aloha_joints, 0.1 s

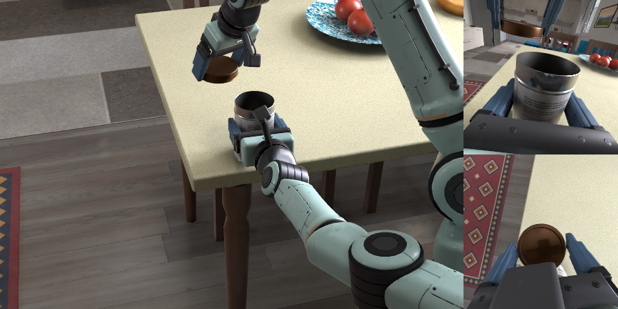R joints 37 11 -32 90 8 30 -2, 159 -707 912, 14 -46 -88, -94 -35 3, 85. L joints -50 113 67 34 60 7 25, 110 -616 820, -5 -99 -10, -100 5 0, 78. Torso joints 263. Camera 421 394 1497, -21 -79 -58, -97 26 0
[-0.873, 1.976, 1.173, 0.602, 1.043, 0.117, 0.432, 0.83, 0.651, 0.200, -0.558, 1.570, 0.136, 0.518, -0.042, 0.90, 0.263]

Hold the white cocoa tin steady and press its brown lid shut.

[-0.873, 1.974, 1.172, 0.603, 1.044, 0.115, 0.433, 0.73, 0.504, 0.010, -0.619, 1.861, -0.179, 0.380, 0.207, 0.79, 0.263]
